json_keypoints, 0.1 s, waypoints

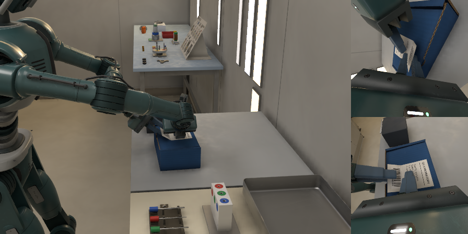R 559 34 946, -2 77 -64, 100 3 1, 0. L 511 42 951, 77 3 -64, -64 -1 -77, 12. Base. Camera 411 -1268 1521, 10 92 -37, 99 -11 0
{"right": {"points": [560.9, -58.1, 1022.0, 548.8, 34.0, 945.4, 568.7, 34.7, 945.7]}, "left": {"points": [419.1, 39.1, 1027.6, 500.7, 42.1, 938.3, 521.3, 42.5, 962.8]}, "base": [0.0, 0.0, 0.000]}

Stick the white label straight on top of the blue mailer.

{"right": {"points": [560.5, -57.8, 1019.4, 547.4, 33.9, 942.4, 567.7, 34.7, 942.6]}, "left": {"points": [418.3, 40.0, 1028.0, 500.2, 42.1, 938.8, 520.7, 42.3, 963.5]}, "base": [0.1, 0.0, 0.000]}
